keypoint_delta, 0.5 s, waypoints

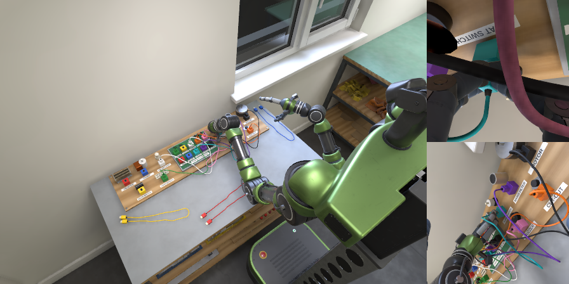R 272 967 947, -63 62 47, 61 77 -20, 126, tips 0 -75 146, 12 74 146, -12 74 146. L 3 1137 955, 5 84 54, -100 7 -1, 0, tips 0 1 141, 12 3 141, -12 -18 148. Base. Camera 1995, -1 79 61, 100 2 0

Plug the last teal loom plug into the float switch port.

R500500501t500500500i500500500m500500500 L518506512474509479474514479t500471478i500517489m500537481 B500500500
